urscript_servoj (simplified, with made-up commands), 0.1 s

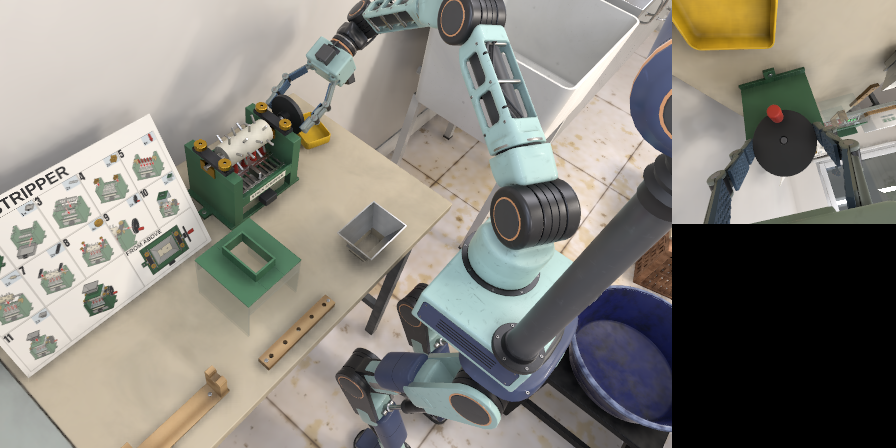R joints 32 62 11 67 43 84 49, 597 -30 906, 1 86 -51, -100 0 0, 95. Torso joints 319. Base. Camera -7 683 1749, 31 -52 -80, -75 -64 13
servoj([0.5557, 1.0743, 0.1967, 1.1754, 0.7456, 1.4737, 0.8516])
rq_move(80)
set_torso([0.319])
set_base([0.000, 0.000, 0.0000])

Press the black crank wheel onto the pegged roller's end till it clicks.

servoj([0.5564, 1.0758, 0.1959, 1.1712, 0.7444, 1.4760, 0.8526])
rq_move(56)
set_base([0.000, 0.000, -0.0007])
